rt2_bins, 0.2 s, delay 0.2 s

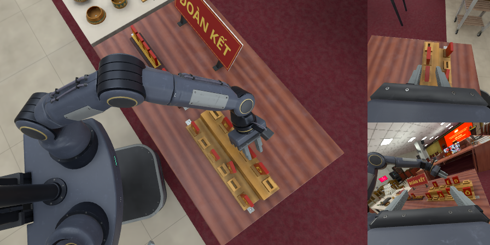R 337 -241 300, 65 75 -7, 68 -62 -39, 110. L 655 -34 166, 23 -60 -76, -93 -36 0, 36. Camera 427 -73 894, 3 26 -97, 97 -23 -3

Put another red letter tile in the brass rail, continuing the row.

0 128 128 128 128 128 128 0 128 128 128 128 128 128 171
